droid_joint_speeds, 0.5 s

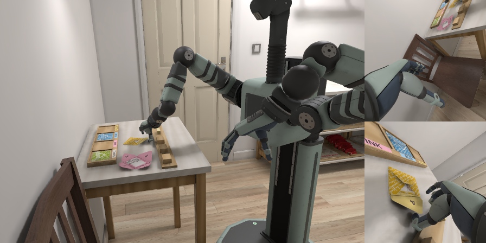R joints 131 9 11 110 66 -5 67, 458 -397 14, 2 -26 -97, 9 -96 26, 40, tips 13 3 97, 13 76 98, 5 36 63, -8 34 56. L joints 165 66 44 108 65 -32 -81, 436 305 202, -1 0 -100, -77 64 0, 81, tips 13 10 103, 18 -89 104, 3 -89 105, -11 -90 102. Torso joints 590. Base. Camera 821 741 476, -42 -85 -31, -89 45 -3

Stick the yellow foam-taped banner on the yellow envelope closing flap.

[0.10, 0.03, -0.08, -0.17, -0.02, -0.09, -0.26, 0.50, 0.000, 0.000, 0.000, 0.000, 0.000, 0.000, 0.000, 0.000, 0.000, 0.000, 0.000, 0.000, 0.00, 0.00, 0.00, 0.00, 0.00, 0.00, 0.00, 0.00, 0.000, 0.000, 0.000, 0.000, 0.000, 0.000, 0.000, 0.000, 0.000, 0.000, 0.000, 0.000, 0.000, 0.000, 0.000, 0.000]
